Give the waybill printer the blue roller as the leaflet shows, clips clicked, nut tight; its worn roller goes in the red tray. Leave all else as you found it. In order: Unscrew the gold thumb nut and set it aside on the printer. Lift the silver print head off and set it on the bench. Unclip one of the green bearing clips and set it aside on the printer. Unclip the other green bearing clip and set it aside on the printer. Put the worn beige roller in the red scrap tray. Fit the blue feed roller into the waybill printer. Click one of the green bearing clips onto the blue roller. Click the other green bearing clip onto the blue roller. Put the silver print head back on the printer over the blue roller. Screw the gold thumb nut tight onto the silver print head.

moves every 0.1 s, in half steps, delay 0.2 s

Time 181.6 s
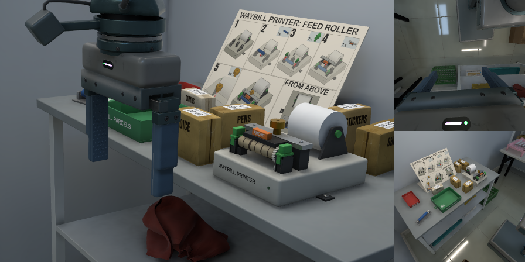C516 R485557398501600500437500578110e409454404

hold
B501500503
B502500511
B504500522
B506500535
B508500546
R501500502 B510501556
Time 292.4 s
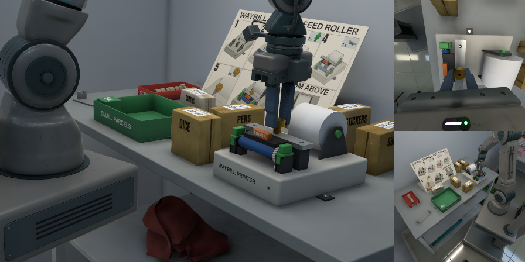C516 R540573514500600501580500560027e471461509

R502500499498628501500
R500500500498628501500
R500500500498624501500
R500498500498596501500
R500498500500562500500
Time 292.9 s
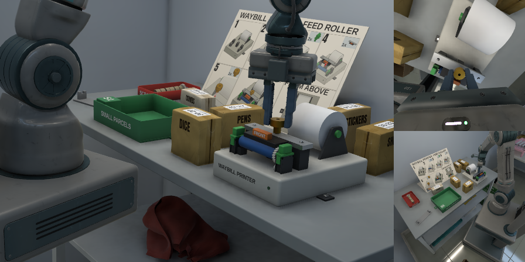C516 R540573514500600500589500454027e470462514

R500498500500530500500
hold
hold
hold
hold
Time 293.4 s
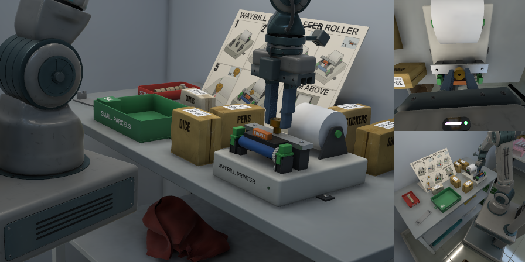C516 R540573514500600500564500424027e470463517

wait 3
R500496500500500500510
hold
hold
R500500500
R500502500500492500500
R500502500500474500500
R500500500500444500500
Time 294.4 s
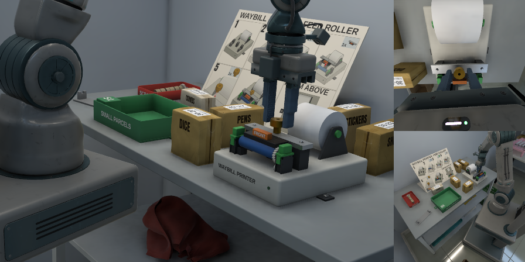C516 R540573514500600500564500424037e470462517

R500500500500408500500
R499500498500384500500
R499500498500374500500
R500498500500372500500
R500500500501372502500
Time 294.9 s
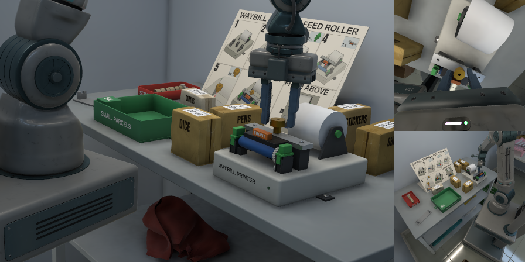C516 R540573514500600500596500472037e470462514

R500500500501372502500
R500500500500372500500
R500500500500372500500
R500500500500372500500
R500500500501372502500
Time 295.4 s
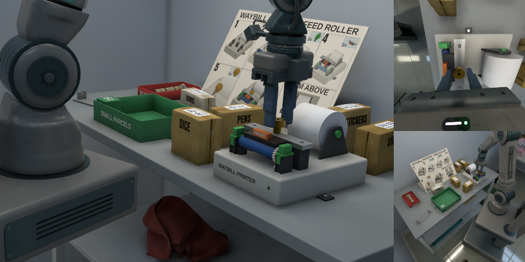C516 R541573514500600500567500574037e471461509

R500500500501372502500
R500500500500372500500
R500500500502372499500
R500498500502372499500
R500500500500372500500
